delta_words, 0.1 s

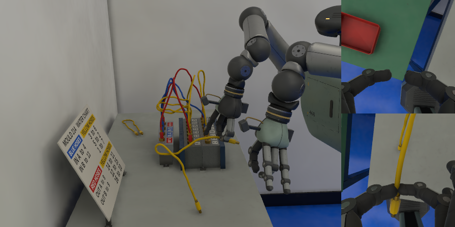R 134 473 1209, -27 96 -5, -22 -1 98, 0, tips 0 -10 128, 23 78 145, 0 7 130, -23 78 145. L 194 462 932, -32 94 -10, -24 2 97, 17, tips 0 18 129, 23 -101 131, 0 -17 131, -23 -101 131. Base. Camera 726, -2 30 95, 100 5 0

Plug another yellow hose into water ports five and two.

R left 15 down 46 away 9 tipaway 1 ccw 1 tipright 4t500517488i500501500m500473478r500499500 L right 0 open 1t500500500i500498498m500500500r500497498 B500500500
